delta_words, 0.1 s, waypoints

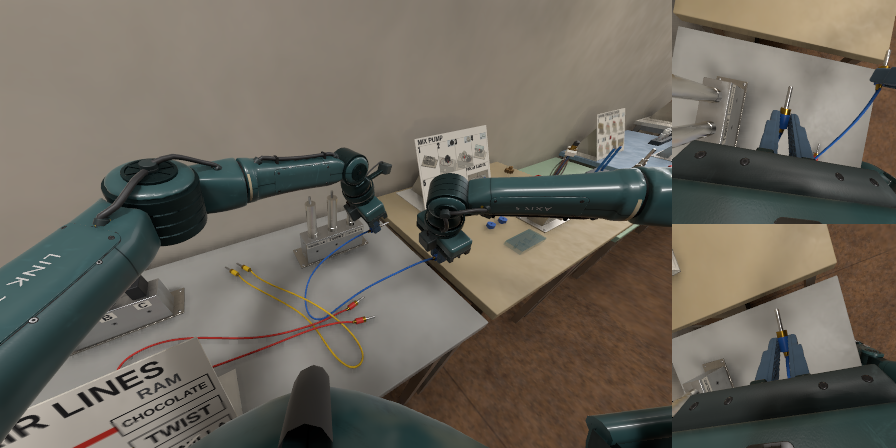R 247 398 371, 28 93 23, 37 12 -92, 13. L 100 378 457, 36 90 22, 44 5 -90, 13. Base. Camera 577, 0 63 77, 100 0 0

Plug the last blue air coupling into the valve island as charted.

R right 10 up 46 near 9 tipnear 1 tipright 1 close 13 L right 13 up 44 near 4 tipright 1 close 13 B500500500
